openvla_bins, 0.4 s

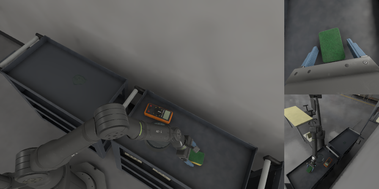R 273 325 1081, 59 60 54, -35 79 -50, 92. Camera 1102, 6 -52 -85

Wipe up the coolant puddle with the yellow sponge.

128 129 129 128 128 128 102
